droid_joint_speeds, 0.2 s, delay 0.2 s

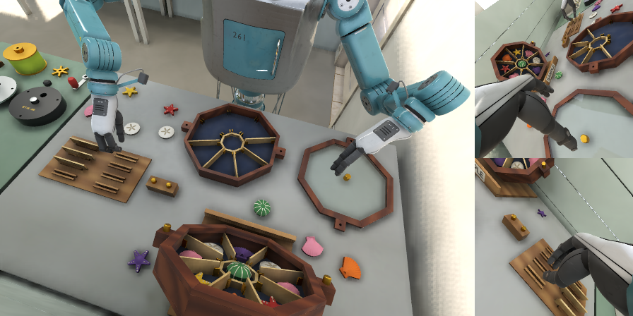R joints 93 56 -90 103 57 -57 48, 589 -261 84, 2 0 -100, 99 15 2, 16, tips 15 31 124, 21 62 125, 4 62 126. L joints 37 40 10 108 69 -105 -26, 480 354 132, 0 0 -100, -71 71 0, 96, tips 15 12 123, 21 -106 124, 4 -106 125. Torso joints 248. Base. Camera 886 115 629, -54 -8 -84, -26 96 7

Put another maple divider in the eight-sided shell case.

[-0.05, -0.10, 0.11, -0.92, 0.46, 0.18, -0.67, 0.83, 0.000, 0.000, 0.000, 0.000, 0.000, 0.000, 0.000, 0.000, 0.000, 0.00, 0.00, 0.00, -0.01, 0.00, 0.00, 0.00, 0.00, 0.000, 0.000, 0.000, 0.000, 0.000, 0.000, 0.000, 0.000, 0.000, 0.000, 0.000, 0.000, 0.00]
